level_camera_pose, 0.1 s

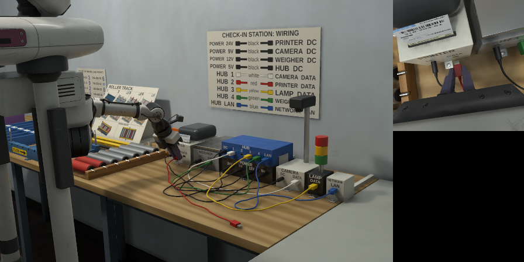R -95 480 1758, 34 87 36, 73 0 -69, 17. Base. Camera 523, -1 21 98, 100 4 0
R476620689534587536573500431017 B500500500

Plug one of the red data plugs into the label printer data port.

R477620690534587536573500431000
